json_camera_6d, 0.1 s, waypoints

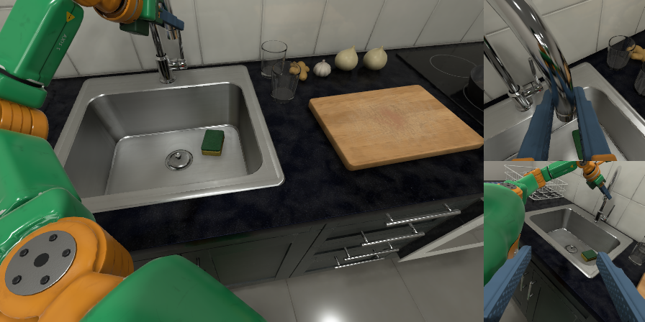R 163 81 115, -72 -30 62, 61 -71 36, 80. L -147 -287 484, 24 -29 93, 96 22 -17, 23. Camera 1339, 0 -62 -78
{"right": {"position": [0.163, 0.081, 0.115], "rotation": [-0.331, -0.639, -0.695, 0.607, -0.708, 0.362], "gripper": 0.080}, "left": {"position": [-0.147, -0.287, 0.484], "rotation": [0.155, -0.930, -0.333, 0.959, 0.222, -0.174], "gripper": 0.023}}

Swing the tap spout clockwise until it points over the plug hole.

{"right": {"position": [0.164, 0.081, 0.115], "rotation": [-0.331, -0.638, -0.695, 0.608, -0.708, 0.360], "gripper": 0.080}, "left": {"position": [-0.197, -0.268, 0.475], "rotation": [0.278, -0.893, -0.353, 0.862, 0.394, -0.319], "gripper": 0.013}}
